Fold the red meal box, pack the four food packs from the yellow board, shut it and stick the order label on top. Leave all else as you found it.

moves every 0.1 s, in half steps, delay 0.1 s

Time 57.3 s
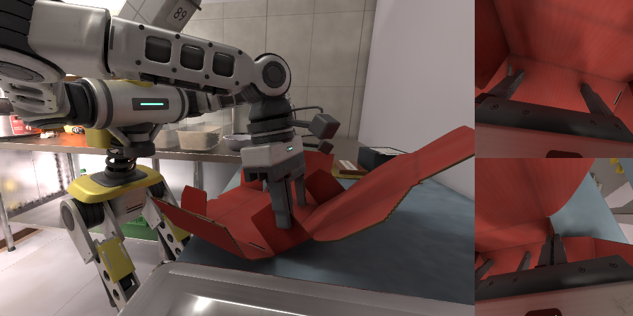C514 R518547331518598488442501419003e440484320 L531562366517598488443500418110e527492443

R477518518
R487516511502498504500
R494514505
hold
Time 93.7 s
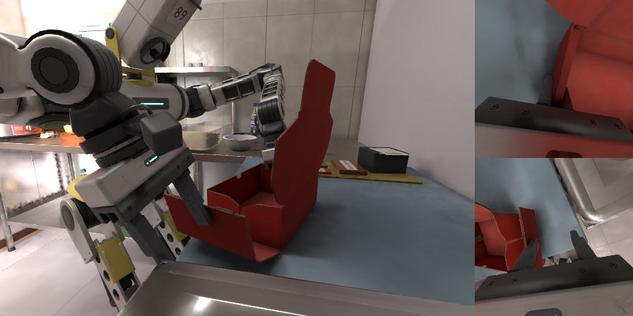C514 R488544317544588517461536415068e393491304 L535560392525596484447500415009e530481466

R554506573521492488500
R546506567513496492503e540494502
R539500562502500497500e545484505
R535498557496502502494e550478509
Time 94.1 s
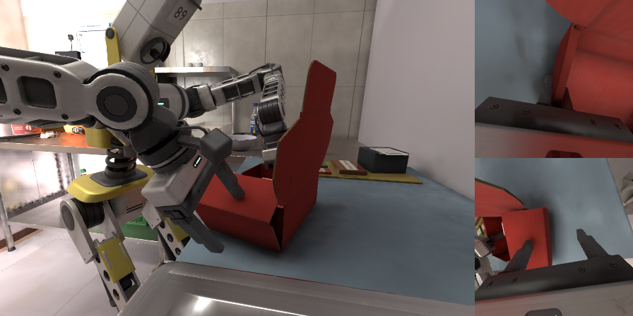C514 R499545332550581531468550419085e402491305 L535560392525596485447500415009e530481466

R530498551494502505500
R526500543492500504489
R521500540493500503500
R519504536496502502500
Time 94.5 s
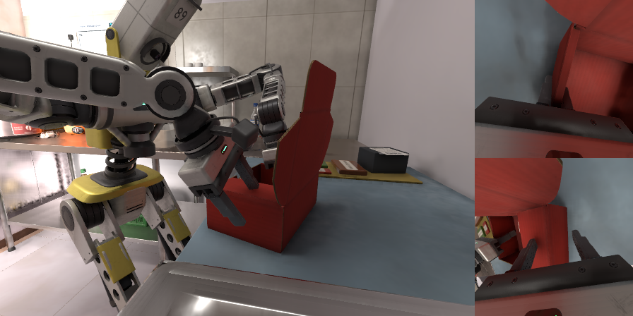C514 R506544343549583527467546418068e412486307 L535560392525596485447500415009e530481466

R512504521
R505502506
hold
hold
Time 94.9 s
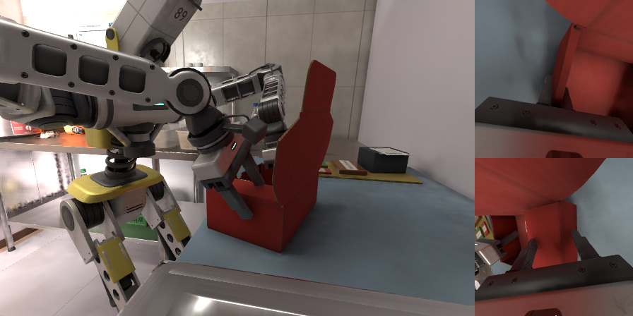C514 R508544347548584526466545417068e415485308 L535560392525596485447500415009e530481466

R502508501491504506496
R500518503483508510487
R497528500477510515500
R494538498474510519490
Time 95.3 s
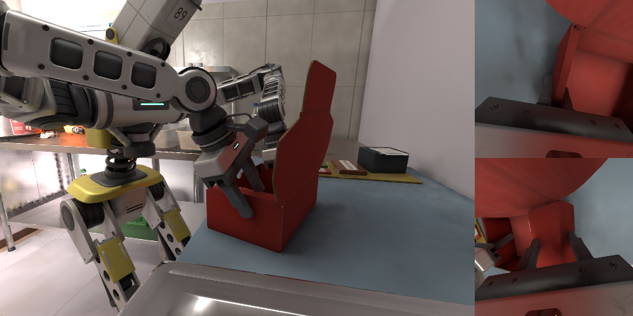C514 R508547347543589514459533415055e420481311 L535560392525596485447500415009e530481466

R493542495470510521500
R492546497470510521490
R493538493471512516500e555478537
R492532494475510514486
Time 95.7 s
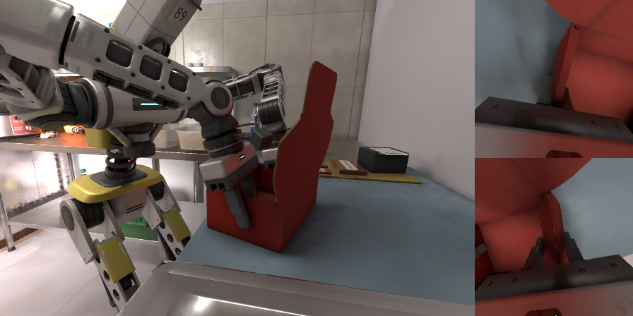C514 R506556346530595490449508414036e431476318 L535560392525596485447500415009e530481466

R491518489485506511500
R491514489495502507490
R493514490500500503476
R496516495502500501500
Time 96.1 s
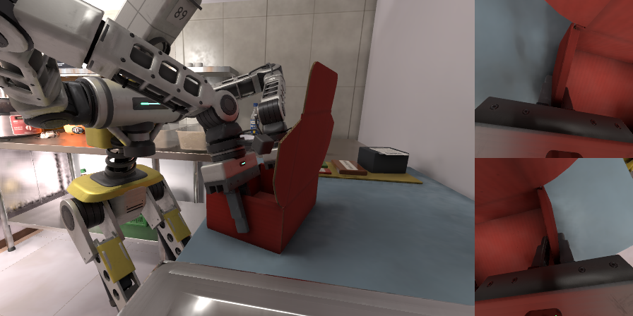C514 R504557343526595483447499415009e433475319 L535560392524596485447500415009e530481466

R499516502500500500500
R500518500
R498526499499502502500
R497534498495502504500
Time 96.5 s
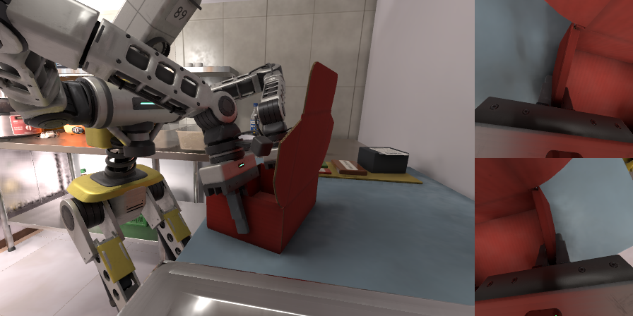C514 R504558343526595483447500415009e433475319 L535560392524596485447500415009e530481466

R496542495494502505500
R495548494493504507506
R491550491490506510500
R490548490486506512510
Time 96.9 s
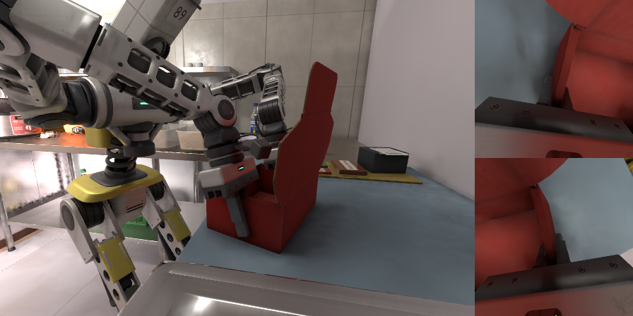C514 R504560343525595481446497416011e435476320 L535560392524596485447500415009e530481466

R491544489484506508506
R495538487485506504500
R497540488487506501500
R497538488
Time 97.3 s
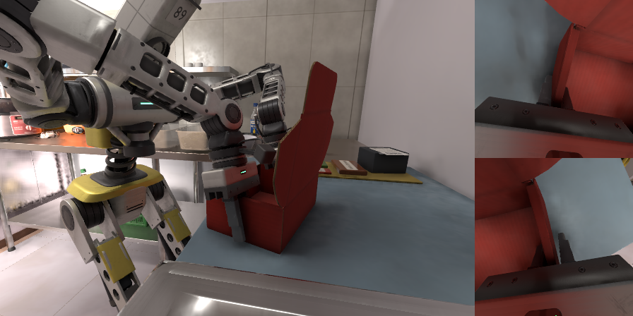C514 R503561342519596478446491416019e437476321 L535560392524596485447500415009e530481466

R500522493493504495500
R501508498500502493493
R504500501503500490500
R506496502504500488494
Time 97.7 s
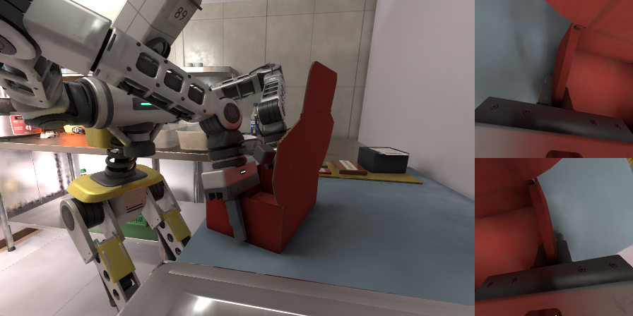C514 R503561343522596482446496416012e435477320 L535560391525596484447500415009e530481466

R506498502503498490500
hold
hold
R517500490 L515502489
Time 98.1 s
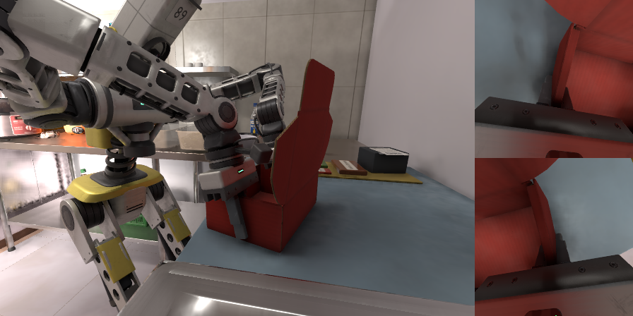C514 R504560343525596484446500416009e434477319 L535560391526595484447500415009e530481467

R531500480 L530502479
R538500478e516504509 L533504477e500502480
R534500480 L531504480
R522500486 L519502487
